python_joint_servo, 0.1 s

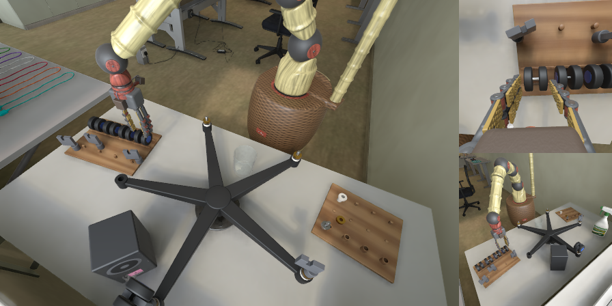R joints 24 33 26 70 0 51 -50, 661 -275 92, 0 0 -100, 45 -89 0, 55. Torso joints 184. Base. Camera 851 361 679, -48 -41 -78, -70 71 6
arm.servo_j([0.413, 0.580, 0.456, 1.217, 0.001, 0.887, -0.879])
arm.gripper.move(0.055)
torso.move(0.184)
base.move(0.000, 0.000, 0.000)

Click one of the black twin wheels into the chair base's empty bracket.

arm.servo_j([0.412, 0.601, 0.467, 1.212, 0.000, 0.857, -0.878])
